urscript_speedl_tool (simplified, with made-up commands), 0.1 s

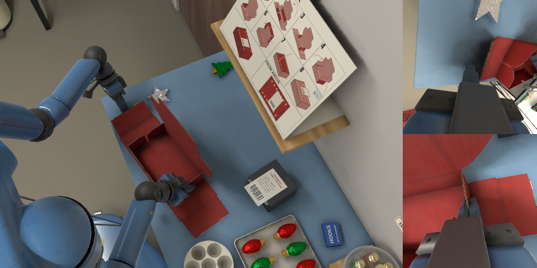R -89 1456 494, 49 79 36, 58 2 -82, 6. L -324 1452 787, 30 87 -40, 52 -50 -70, 0. Base. Camera 1479, -3 90 43, 100 3 0

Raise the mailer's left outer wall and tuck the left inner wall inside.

right: speedl(in_tool([0.000, 0.000, 0.000, 0.00, 0.00, 0.00]), a=5)
right: rq_move(255)
left: speedl(in_tool([0.009, 0.101, 0.094, 0.00, 0.00, 0.00]), a=5)
left: rq_move(255)
set_base([0.000, 0.000, 0.00])
